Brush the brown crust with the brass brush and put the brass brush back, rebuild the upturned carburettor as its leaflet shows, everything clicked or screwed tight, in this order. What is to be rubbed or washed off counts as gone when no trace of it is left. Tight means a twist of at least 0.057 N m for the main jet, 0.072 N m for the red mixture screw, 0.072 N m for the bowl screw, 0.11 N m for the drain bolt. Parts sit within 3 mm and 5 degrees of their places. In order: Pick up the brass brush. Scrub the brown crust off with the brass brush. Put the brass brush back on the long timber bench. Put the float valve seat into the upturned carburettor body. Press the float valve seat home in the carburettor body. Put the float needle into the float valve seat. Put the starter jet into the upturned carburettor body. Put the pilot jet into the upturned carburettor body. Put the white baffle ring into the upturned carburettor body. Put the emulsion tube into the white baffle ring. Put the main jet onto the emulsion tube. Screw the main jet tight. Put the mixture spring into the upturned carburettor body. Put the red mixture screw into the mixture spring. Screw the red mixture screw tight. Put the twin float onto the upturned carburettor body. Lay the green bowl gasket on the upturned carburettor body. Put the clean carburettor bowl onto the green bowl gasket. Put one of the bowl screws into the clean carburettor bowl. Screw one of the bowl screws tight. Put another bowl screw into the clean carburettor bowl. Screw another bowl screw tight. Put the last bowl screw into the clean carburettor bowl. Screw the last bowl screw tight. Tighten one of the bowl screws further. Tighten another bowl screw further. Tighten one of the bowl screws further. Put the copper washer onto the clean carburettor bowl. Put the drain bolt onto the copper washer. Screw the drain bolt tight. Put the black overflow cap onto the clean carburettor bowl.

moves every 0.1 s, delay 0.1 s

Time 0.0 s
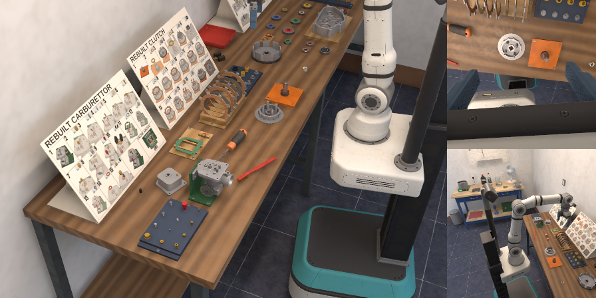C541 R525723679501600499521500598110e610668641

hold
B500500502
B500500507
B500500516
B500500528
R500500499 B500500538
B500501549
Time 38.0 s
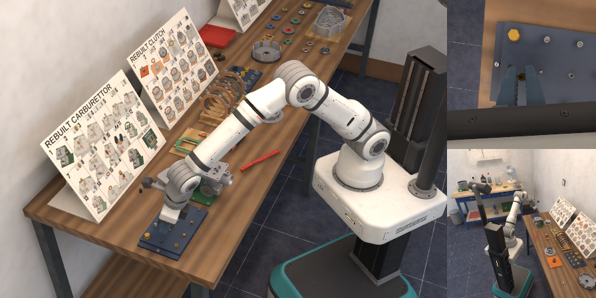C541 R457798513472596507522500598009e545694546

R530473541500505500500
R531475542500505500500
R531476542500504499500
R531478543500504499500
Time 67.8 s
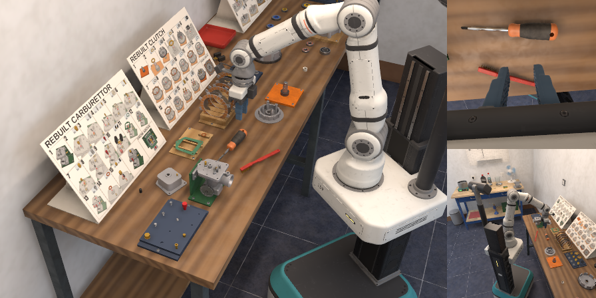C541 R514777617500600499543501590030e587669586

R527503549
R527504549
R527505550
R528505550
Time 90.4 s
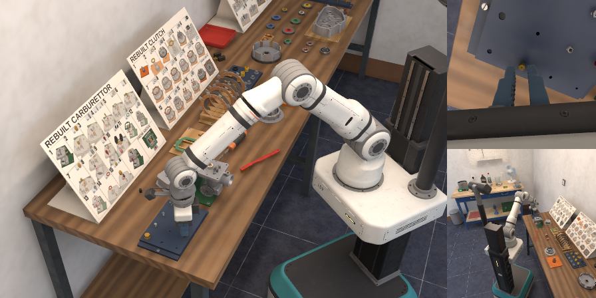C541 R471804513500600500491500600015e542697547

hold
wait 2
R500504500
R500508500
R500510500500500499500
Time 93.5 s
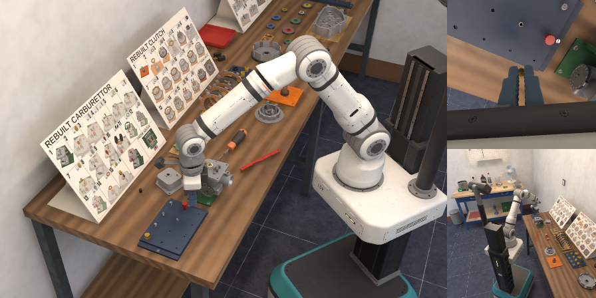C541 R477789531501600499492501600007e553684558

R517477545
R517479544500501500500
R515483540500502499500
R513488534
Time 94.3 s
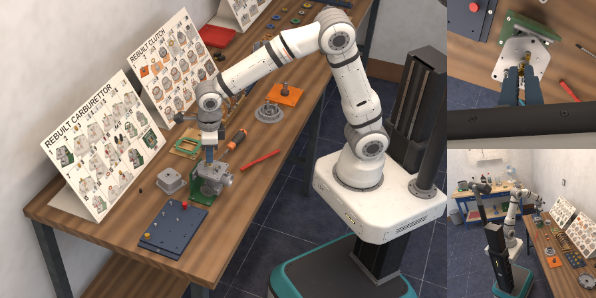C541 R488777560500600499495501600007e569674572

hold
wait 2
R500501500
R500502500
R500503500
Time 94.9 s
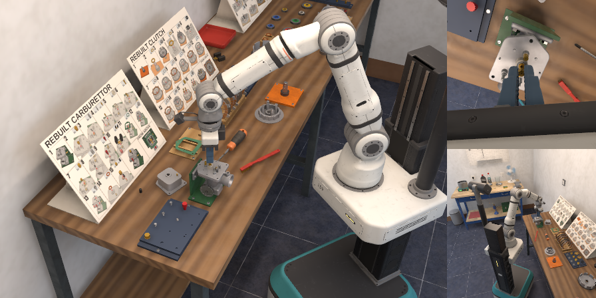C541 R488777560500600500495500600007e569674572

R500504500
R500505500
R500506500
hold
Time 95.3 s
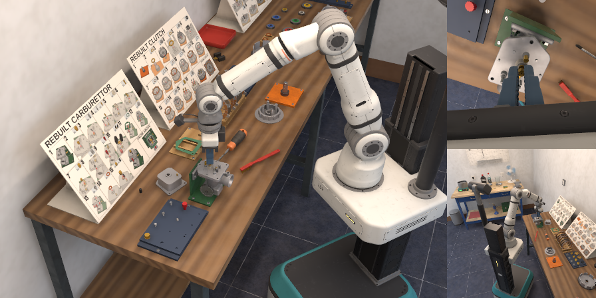C541 R488779560501600500495500600007e568675572

R500502500
hold
hold
R500502500500523500500
R500502500500546500500
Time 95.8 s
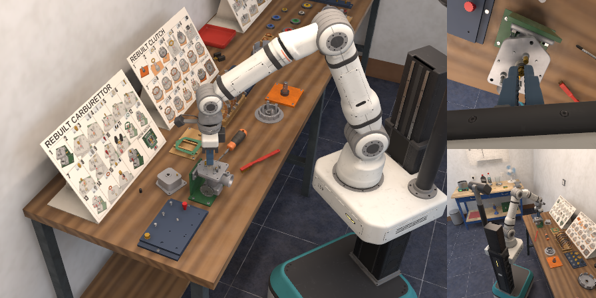C541 R488780560500600500498500600007e568675572

R500502500500556500500
R500502500500553500506
R500502500499535500500
hold
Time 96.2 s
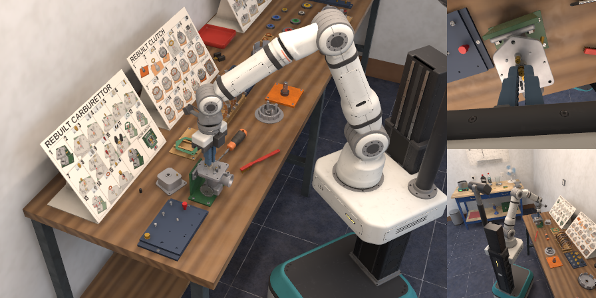C541 R488780560500600500566500575008e568675572

R500500500500503500500
R501499499
R505499495
R509499492
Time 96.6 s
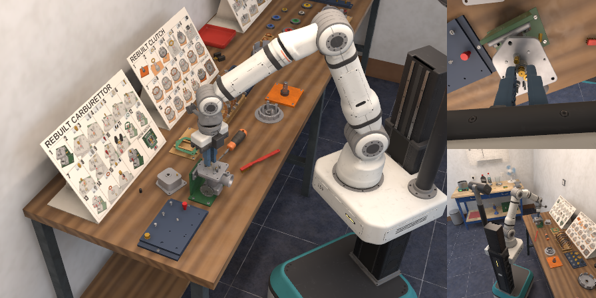C541 R489780560501600500571500571013e568675572

R510499496
R506500504
R494500514
R484500518
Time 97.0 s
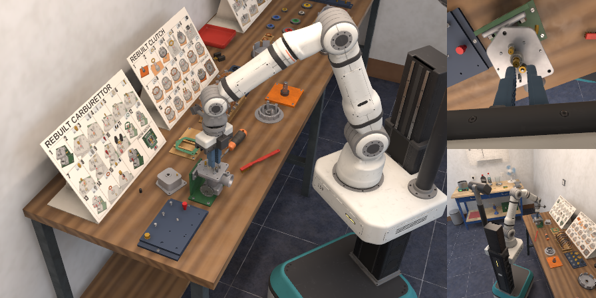C541 R492780559501600499570500571014e570674572

R478500515
R486501502
R502500485
R515500480
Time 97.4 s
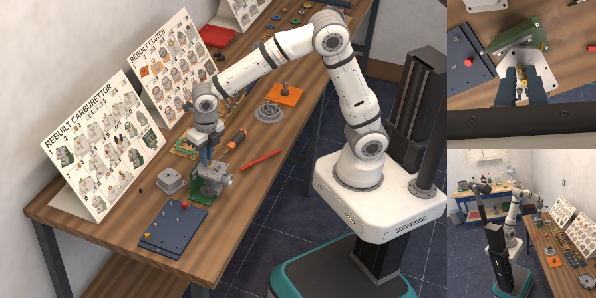C541 R485780562501600500570500571015e566676572

R519500486
R512500500
R497500516
R485500520
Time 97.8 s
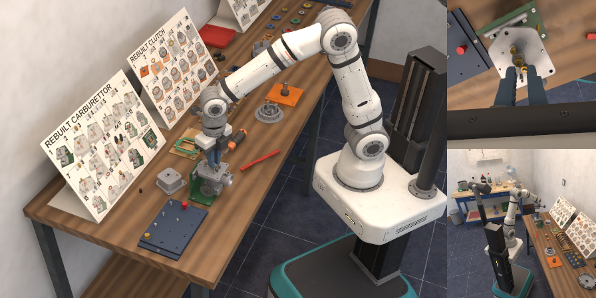C541 R491780559501600500570500571015e570674571

R482499513
R489499500
R502499485
R514501480
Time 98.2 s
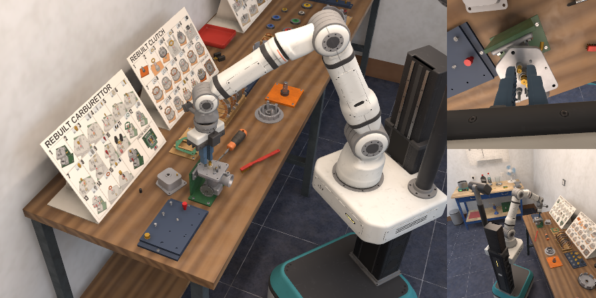C541 R486780562501600500570500571015e566676572

R518500487
R512500500
R498500515
R485500520
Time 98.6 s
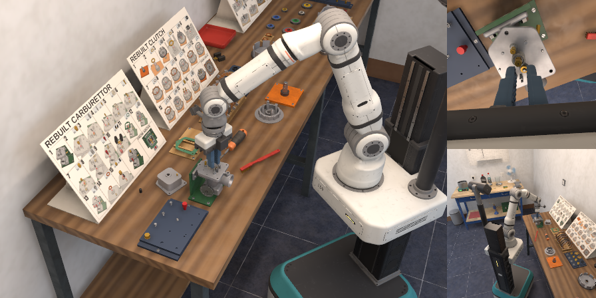C541 R491780559500600500570500571014e570674571

R482500514
R488500500
R502500485
R514500480
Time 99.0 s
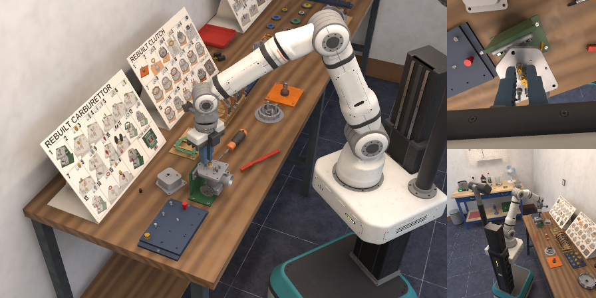C541 R485780562501600500570500571014e566676572

R518500487
R512500500
R498500515
R486500520
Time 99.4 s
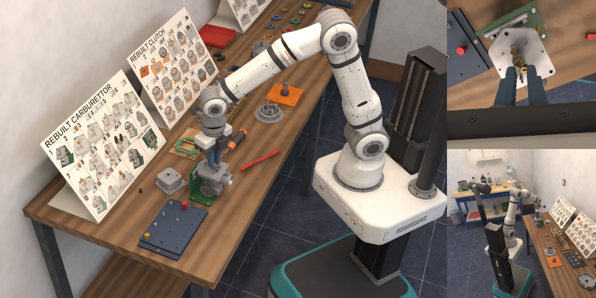C541 R491780559500600500570500571015e570674571

R482500513
R489500499
R503500485
R515500481
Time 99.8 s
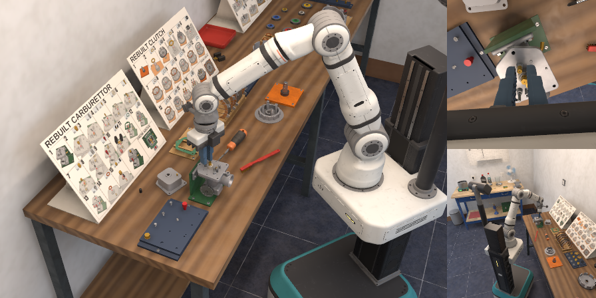C541 R486780562501600500570500571015e566676572

R516499488
R511499501
R498500515
R486500520
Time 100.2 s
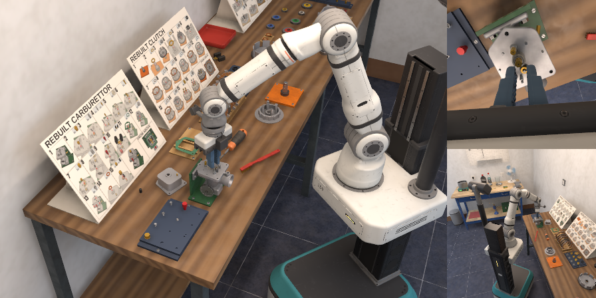C541 R491780559500600500570500571015e570674571

R482500513
R488500500
R503500485
R515500480
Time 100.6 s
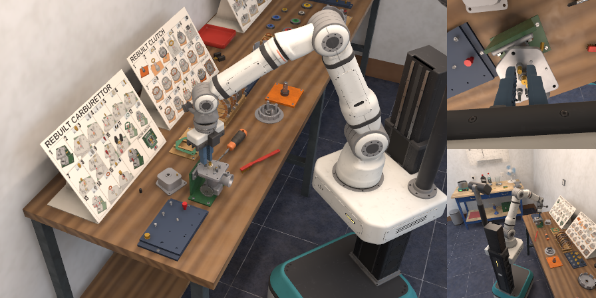C541 R485780562501600500570500571014e566676572

R518499487
R512499500499500500500
R498500515
R485500520
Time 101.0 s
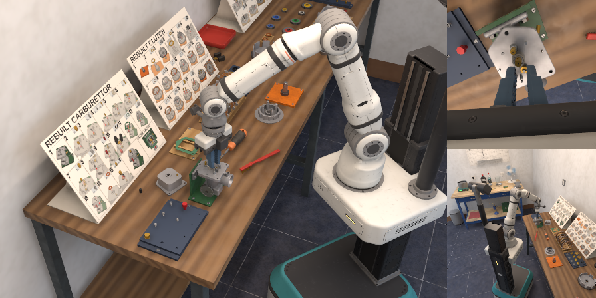C541 R491780559501600499570500571014e570674571

R480500515
R486501502
R502500486
R514500480
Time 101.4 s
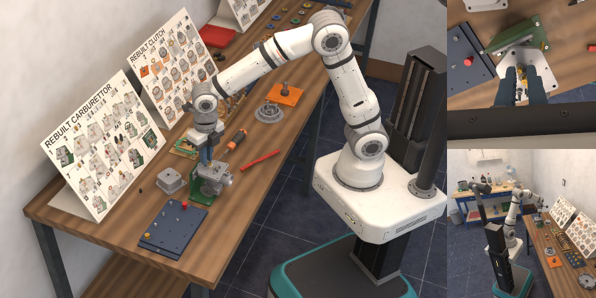C541 R485780562501600499570500571015e565676572

R515500484
R508500495
R498500505
R495499509
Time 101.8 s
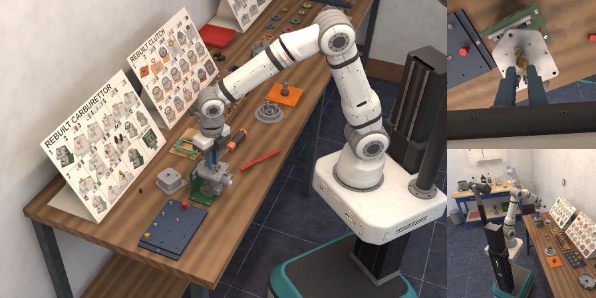C541 R490781559501600500570499571013e569674571

R496499505
hold
hold
R500500500
R500500500500502500500
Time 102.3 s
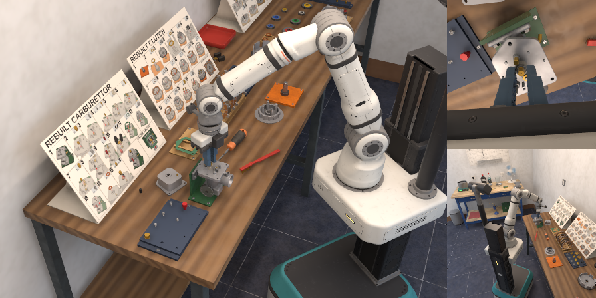C541 R488780561501600500570500571013e568675572

R500500500500512500500
R500500500500523500500
R500500500500529500500
R500500500500528500500
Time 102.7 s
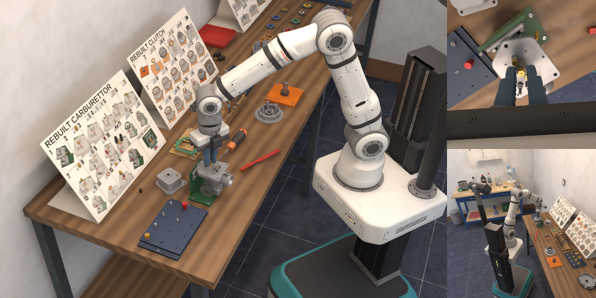C541 R488780561501600500584500554013e568675572

R500500500500517500500
R500500500500506500500
hold
R500500500500500500495
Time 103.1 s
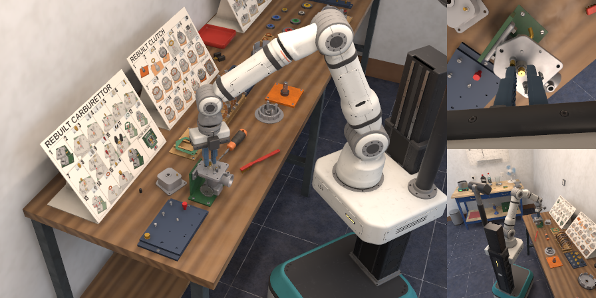C541 R488780560501600500594499535013e568675572

hold
hold
hold
R500500500500500500497
hold
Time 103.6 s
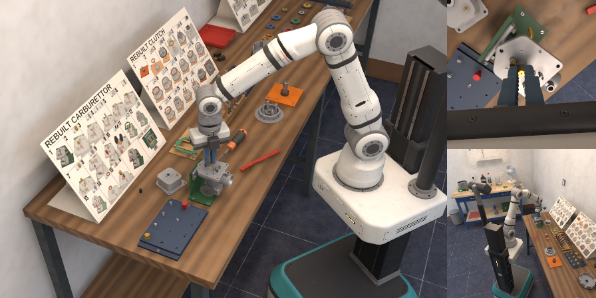C541 R488780560501600500594499535007e568675572

R500500500500501500500
R500500500500507500500
R500500500500513500500
R500500500500511500500
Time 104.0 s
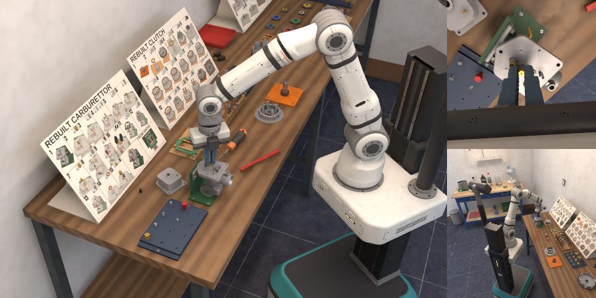C541 R488780560501600500596499529007e568675572

hold
hold
R500500500500500500506
hold
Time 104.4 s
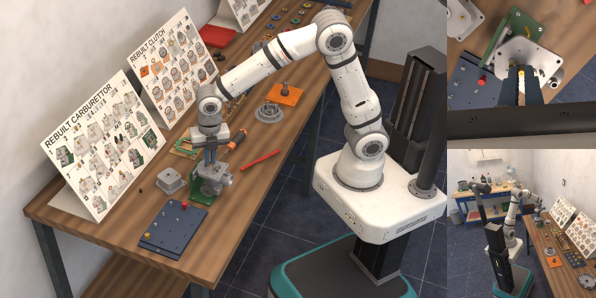C541 R488780560501600500598499522007e568675572

hold
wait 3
R500495500
R499490499500499500500
R495489493500493500500
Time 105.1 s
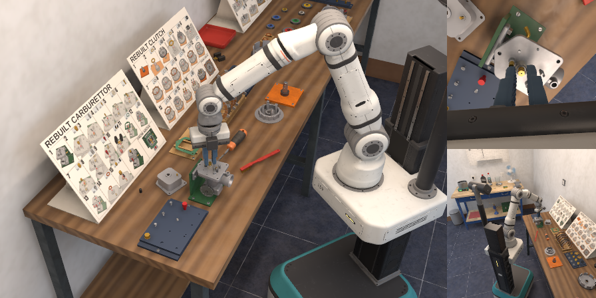C541 R488780560501600500598499522013e568675572

R490494486500486500500
R482506475500482500500
R475517467500482500500
R471525463500483500500
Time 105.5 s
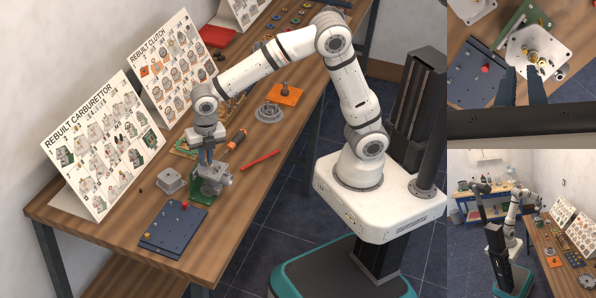C541 R484778555501600500592499538013e565676570

R471529463500484500500
R473533464499485500500
R474535465499485501500
R478534471500485501500
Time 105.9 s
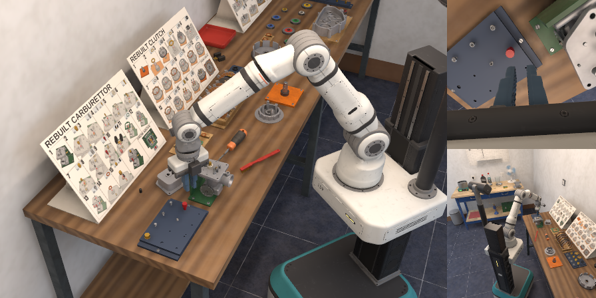C541 R472790539501600500581499559013e550686561

R483530477500486501500
R489524486499488500500
R494517493499491500500
R498508498500495501500
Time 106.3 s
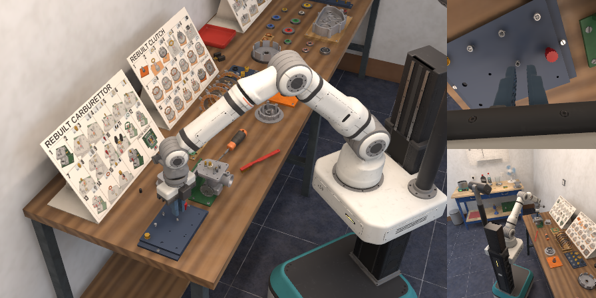C541 R465803529501600500567499574013e540696555

R500502499500498501500
hold
hold
hold
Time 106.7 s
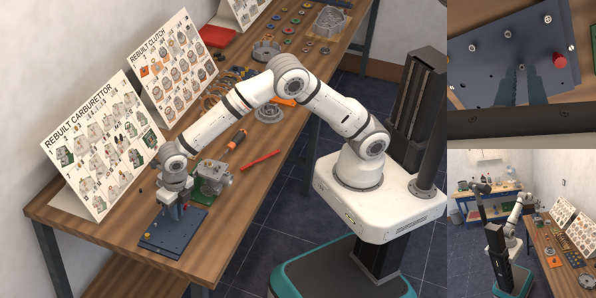C541 R464805528501600500564500577013e539697554

hold
R501504501
R501508500
R500510500
R500508500
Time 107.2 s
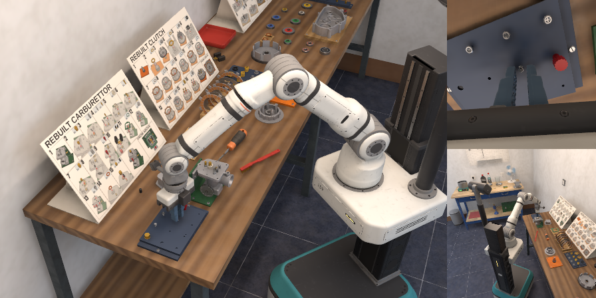C541 R465807529501600500564500577013e539698554

R500504500
R500501500
hold
R500500500500500500497
hold
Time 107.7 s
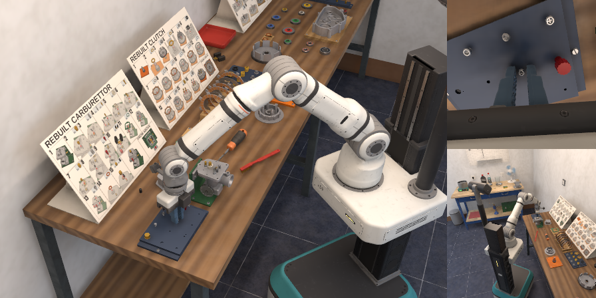C541 R464809529501600500564500577013e538698554

hold
R500499500500500500497
hold
hold
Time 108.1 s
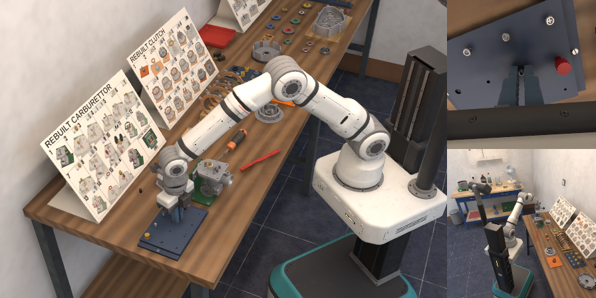C541 R464809529501600500564500577007e538699554

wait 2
R500495500
R501488501
R505480504500498500500
R511474507500496500500
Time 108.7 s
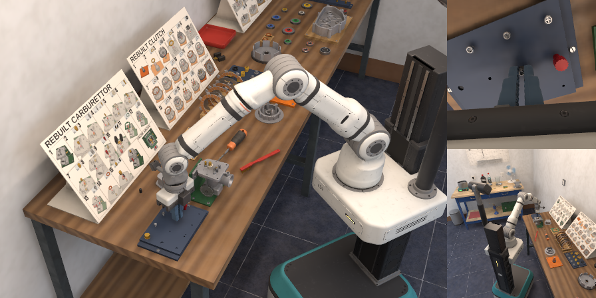C541 R465805529501600500563500577006e539698554

R519468513500495500500
R527464519500494500500
R533463523500494500500
R535465523500495499500
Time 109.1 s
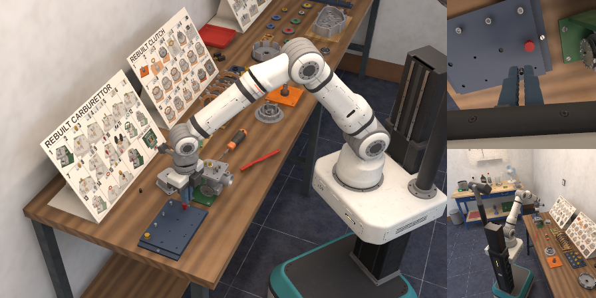C541 R473792535500600499557500582006e548688559

R536468524500495499500
R538471526500495499500
R540476527501494500500
R540483527501494500500
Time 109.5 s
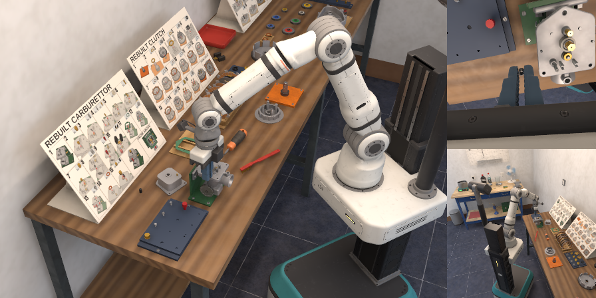C541 R489779545500600499551501586006e565676566

R533498523500494499500
R524510516500494499500
R512515509
R505511503501498500500
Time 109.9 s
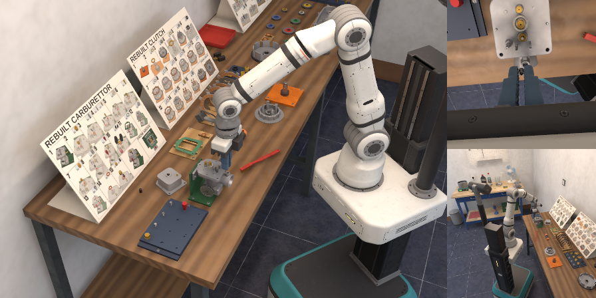C541 R501779554500600499543501590006e578671571

R501506501
R500502500500499500500
hold
R500500500
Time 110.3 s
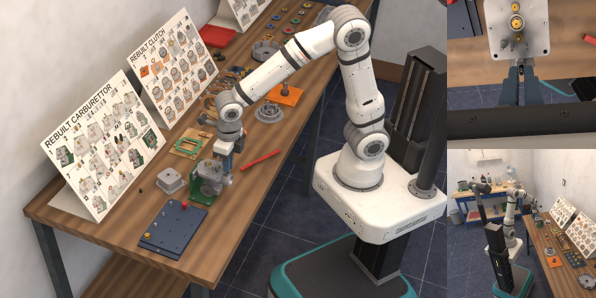C541 R502781554500600500542500591006e578671571

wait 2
R500500500
R500502500
R500504500
R500505500
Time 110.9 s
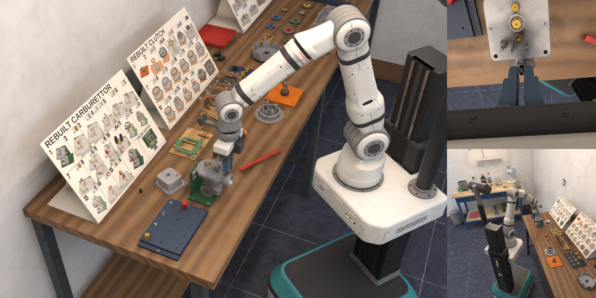C541 R502782554500600500542500591006e577671571

R501505500
R501505500
R500505500
hold
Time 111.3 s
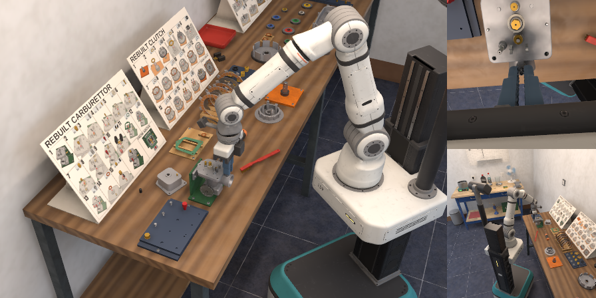C541 R502784554500600500542500591006e576672571

R500501500
hold
hold
R500500500500500500506
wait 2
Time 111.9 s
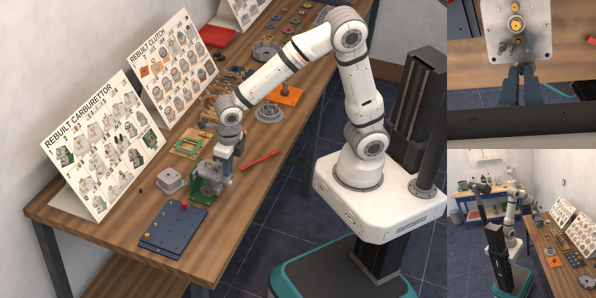C541 R502785554500600500542500591006e576672571

hold
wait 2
R500497500
R500493500500500500510
R497485498
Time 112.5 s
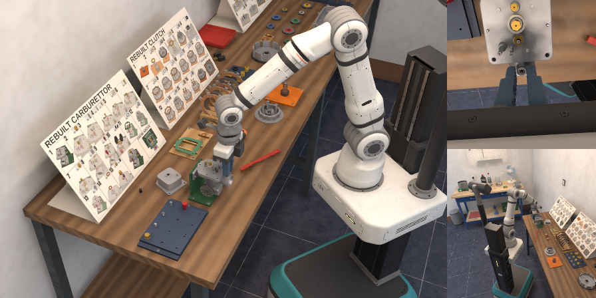C541 R502784554500600500542500591012e576672571

R491480496
R477480490
R465485485
R457497481
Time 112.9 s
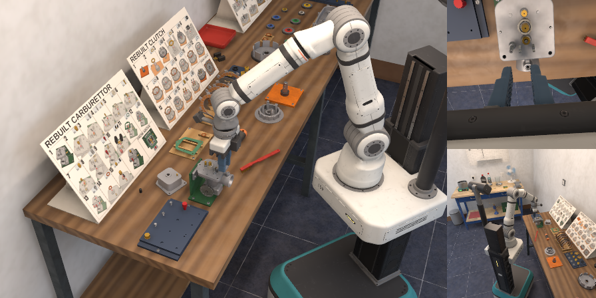C541 R497777552500600500542500591022e576672570

R456508480
R458520481
R462528483500500500500
R470535487
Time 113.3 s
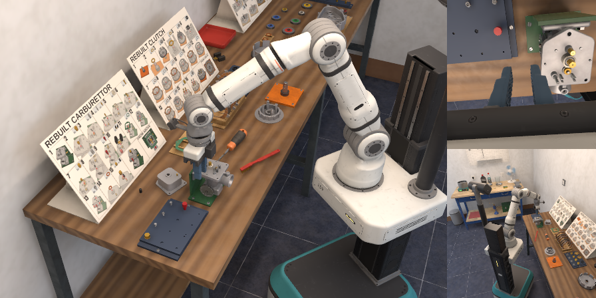C541 R480779544501600500542500591022e560679565

R479539491
R488535495
R494527497
R498517499
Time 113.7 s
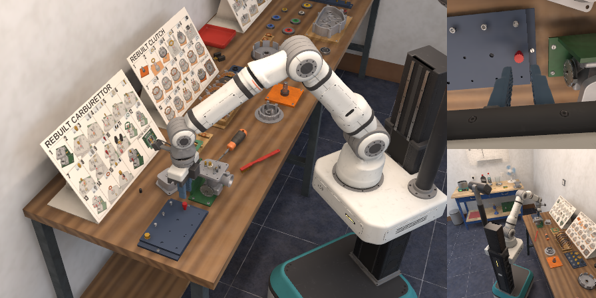C541 R470794540501600500542499591022e547689561

R500510500
hold
hold
hold
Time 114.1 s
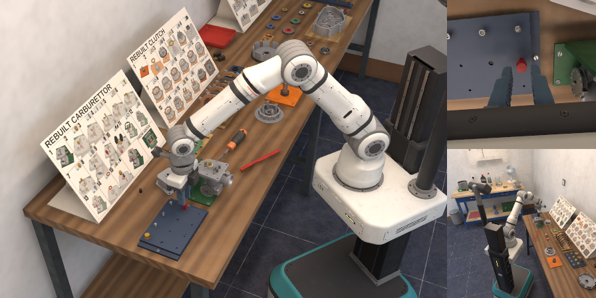C541 R469800540501600500542500591022e544690560

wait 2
R501506500
R501511500
R500513500
R500511500
